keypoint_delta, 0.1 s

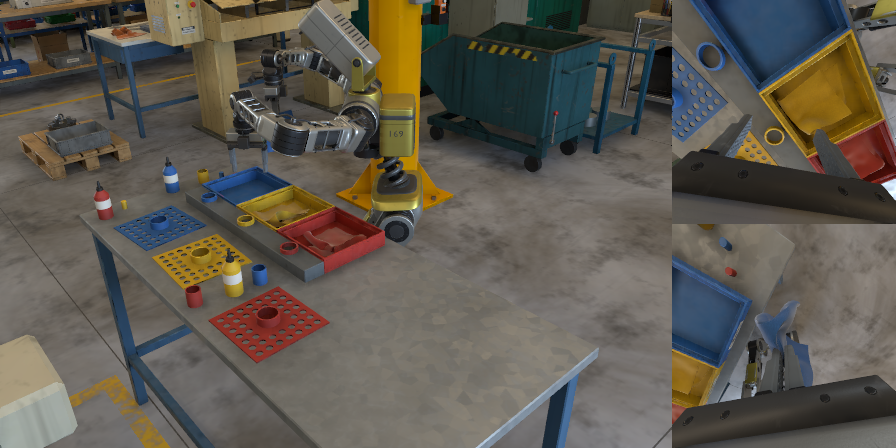R -241 693 2126, 1 100 0, 13 0 99, 4. L -292 723 1729, 0 100 0, 99 0 -12, 86. Base. Camera 904, -2 47 88, 100 4 0

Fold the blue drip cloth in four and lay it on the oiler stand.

R501500501498500495499500504 L500500501499499499500500501 B503500508
